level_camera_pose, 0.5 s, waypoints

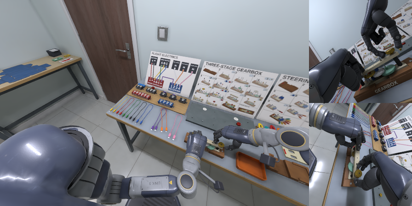R 326 491 214, 0 100 0, -68 1 73, 31, tips 15 24 125, 24 70 126, 6 70 126, -10 41 63, -21 39 59. L 232 501 256, 35 63 69, -28 77 -57, 0, tips 21 -44 80, 17 -47 124, 6 -43 74, -10 -40 66, -22 -38 60. Base. Camera 573, 0 70 71, 100 0 0
R581623304500600500432501573031t500500500i500500500m500500500r500500500l500500500 L558625314535563569472577443000t500500500i500500500m500500500r500500500l500500500 B500500500

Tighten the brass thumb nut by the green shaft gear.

R581623304500600500401500487029i500499500m500499500r500500503l500500501 L558627314534565568471576442000t501499501i503512495m500500501l500500501
